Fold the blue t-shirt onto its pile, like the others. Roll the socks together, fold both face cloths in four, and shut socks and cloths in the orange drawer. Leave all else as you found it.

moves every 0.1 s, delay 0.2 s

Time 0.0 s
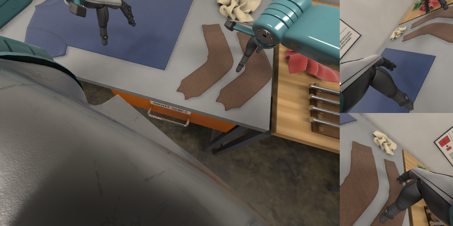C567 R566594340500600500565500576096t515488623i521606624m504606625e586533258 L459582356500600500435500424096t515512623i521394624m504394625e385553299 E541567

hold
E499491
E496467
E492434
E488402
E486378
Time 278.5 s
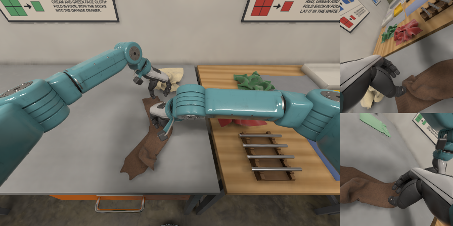C548 R492606326500600500436500577019t515530624i521563625m504564625e580558299 L490605369493600497409493459039t515480624i521426625m504426625e435553302 E500549

R497511502t500497501i500503501m500502500 L506507499499505502500
R497511502t499494502m500503501 L506506499500504502500
R497512502 L504507499500503502500
R497513501 L503507499500503502500
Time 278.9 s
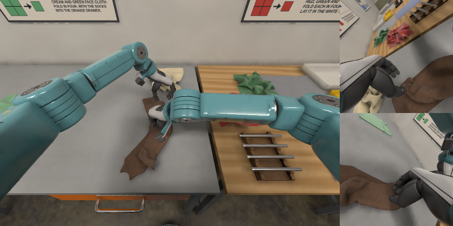C548 R491611327500600500436500577017t515531624i521563625m504563625e579560299 L493608368490599497405490469040t515480625i521426625m504426625e442553303 E500549

R498513501 L504507499500503502500
R498512501 L503507500499503502500
R498510501 L502505500499503501500
R498508500e498501500 L501503500
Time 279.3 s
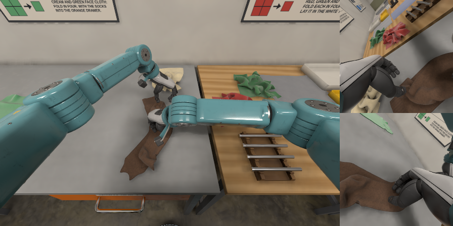C548 R489616328500600500436500577020t515530624i521564625m504564625e578563298 L495611368487599497404487474040t515480625i521426625m504426625e448553302 E500549

hold
hold
hold
hold
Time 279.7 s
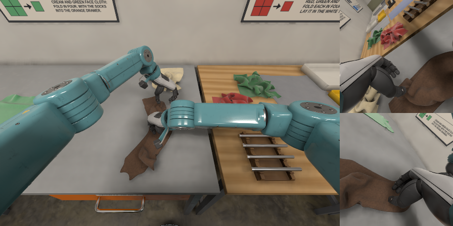C548 R489619328500600500436500577020t515529624i521564625m504564625e577563298 L495613368487599496404486476040t515480625i521426625m504426625e450553302 E500549

L497500501t500505500i500495500m500495500
R500501500 L494500502501499499500
L492500503501498497500
L490500503501497497500
R500502500 L491500503501497497500
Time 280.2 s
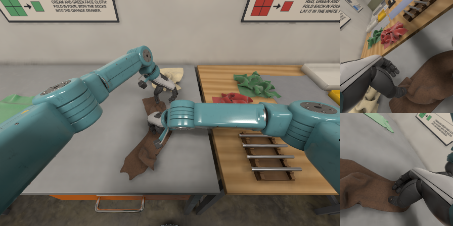C548 R489619328500600500436500577020t515530624i521564625m504564625e577564298 L493613368488599497404487475048t515484625i521421625m504421625e446554302 E500549

L492501502501497496500e482502501
Rt501499500 L494501502501497496500
L495500502501498497500
L498503501500498498500
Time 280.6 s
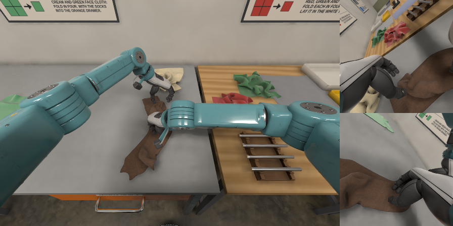C548 R489619328500600500436500577020t515529624i521564625m504564625e577564298 L490613370493600498405493470049t515485625i521421625m504421625e439555302 E500549

Rt501500500m500501500 L498506501
L499510501500498500500
L500511500500498500500
L500510500
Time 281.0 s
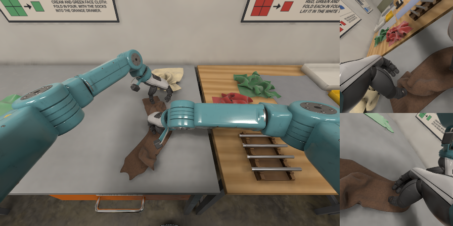C548 R489619328500600500436500577020t515529624i521564625m504564625e577564298 L489614370495600498405495468049t515485625i521421625m504421625e438556302 E500549

L499508500500499500500
hold
hold
L500500501
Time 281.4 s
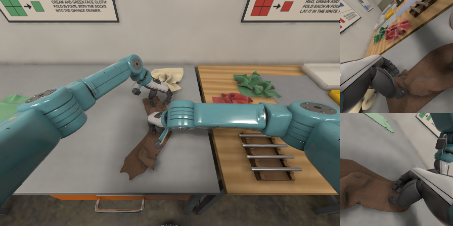C548 R489619328500600500436500577020t515529624i521564625m504564625e577564298 L489618370495600498406495466049t515485625i521421625m504421625e439558301 E500549

Rm500501501
hold
Rt501500501 Lt501496500i500503500m500503500
Lt501493500i500505500m500505500
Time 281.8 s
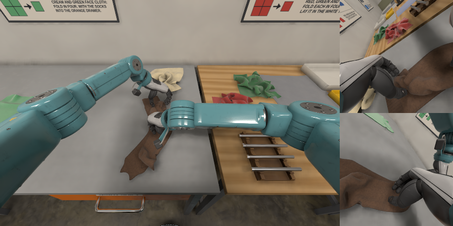C548 R489619328500600500436500577020t515529624i521564625m504564625e577564298 L489618370495600498406495466049t515485625i521421625m504421625e439558301 E500549

Li500505500
Lt500495500i500505500m500505500
Lt500496500i500505500m500505500
Lt500496500i500505500m500505500
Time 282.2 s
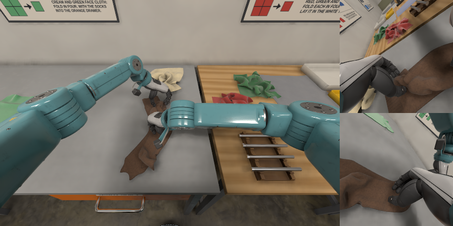C548 R489619328500600500436500577020t515530625i521564625m504564625e577564298 L489618370495600498406495466037t515479625i521426625m504426625e439558301 E500549

Lt500496500i500506500m500505500
Rt501499499 Lt500496500i500506500m500505500
Lt500495500i500506500m500505500
Lt500495500i500506500m500505500
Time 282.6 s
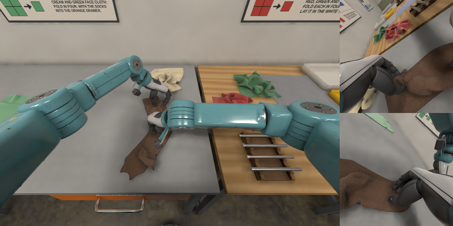C548 R489619328500600500436500577020t515530625i521564625m504564625e577564298 L489618370495600498406495466026t516474625i521433626m504432625e439558301 E500549

Rm500501500 Lt500495500i500506500m500505500
Lt499495500i500506500m500505500
Lt499495500i500506500m500505500
Lt500495500i500506500m500505500
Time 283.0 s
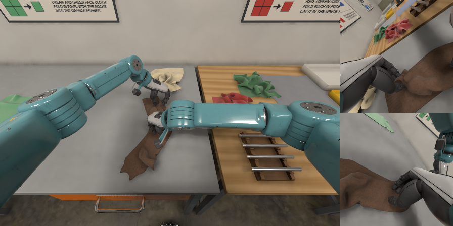C548 R489619328500600500436500577020t515529624i521564625m504564625e577564298 L489618370495600498406495466014t515468625i521441626m504439625e439558301 E500549

Rt500500501 Lt500494500i500507500m500505500
Lt500494500i500507499m500505500
Rt500504499i500497499m500499499 Lt500494500i500508498m500505500
Rt500507498i500494499m500497499 Lt500492499m500505500
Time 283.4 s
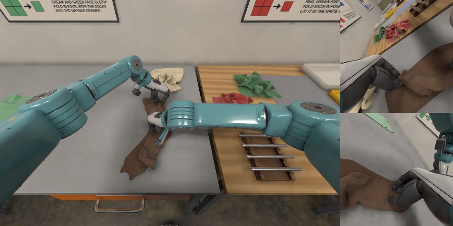C548 R489619328500600500436500577020t515529624i521564625m504564625e577564298 L489618370495600498406495466002t515463625i521447626m504445625e439558301 E500549

Rt500505499i500496499 Lt500494499m500506499
Rt500501500 Lt500496498i499503499m500507499
Rm500500501 Lt501487496i499508497m500504498
Rt500498501i500501501 Lt503471489i498518492m501508495
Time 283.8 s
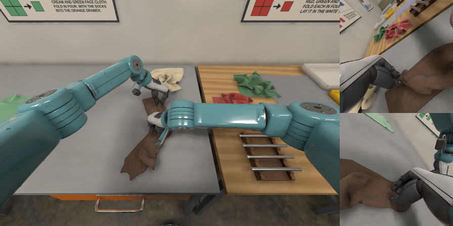C548 R489619328500600500436500577012t515534623i521560624m504562624e577564298 L489618370495600498406495466000t515464626i522448626m504448626e439558301 E500549

Lt505458479i497526486m501512492
Lt506456476i497529484m501514491
hold
Ri500499500m500499500
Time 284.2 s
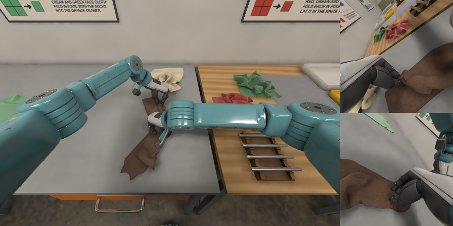C548 R489619328500600500436500577013t515533624i521560625m504562625e577564298 L489618370495600498406495466000t515461625i521449626m507449626e439558302 E500549

hold
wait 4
L499496501500497499500
L498492501501494499500
L497487502501491498500
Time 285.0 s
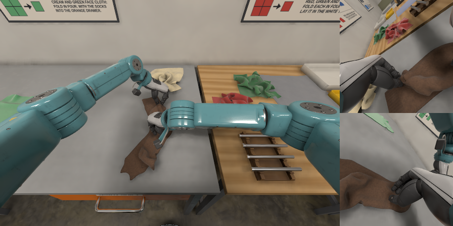C548 R489619328500600500436500577012t515533624i521560625m504561625e577564298 L489618370495600498406495465000t513461625i521450626m507448625e438558301 E500549

L497486502501489497500
L496489502501488497500
L495494502501487497500
L494497503501486498500m498514492
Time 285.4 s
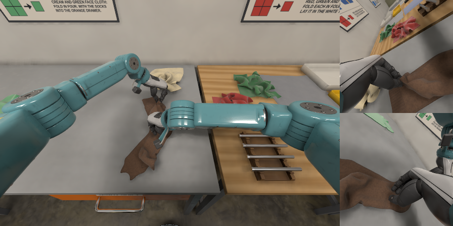C548 R489619328500600500436500577012t515533624i521560625m504561625e577564298 L488613371499600499412498453000t513461625i521450625m507448625e429557301 E500549

L494499504501485499500
L494499505502485499500
L493499505501485499500
L492500505501485499500
